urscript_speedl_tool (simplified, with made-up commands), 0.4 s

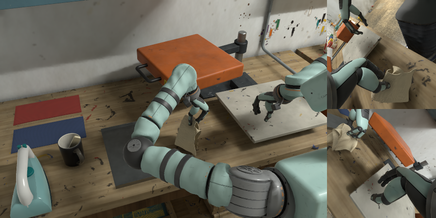R 339 679 838, 1 100 0, -48 0 88, 32, tips 13 17 105, 18 61 105, 3 62 105. L 104 709 833, -28 96 -8, -92 -29 -28, 3, tips 12 -25 105, 18 -40 105, 3 -41 106. Camera 832, -1 61 79, 100 1 0

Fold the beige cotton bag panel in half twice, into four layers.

right: speedl(in_tool([0.000, 0.000, 0.000, 0.00, 0.00, 0.00]), a=5)
right: rq_move(155)
right: set_thumb([0.000, 0.000, 0.000])
right: set_index([0.000, 0.000, 0.000])
right: set_middle([0.000, 0.000, 0.000])
left: speedl(in_tool([0.004, 0.108, -0.010, -0.59, 0.00, 0.01]), a=5)
left: rq_move(255)
left: set_thumb([0.000, 0.000, 0.000])
left: set_index([0.000, 0.000, 0.000])
left: set_middle([0.000, 0.000, 0.000])
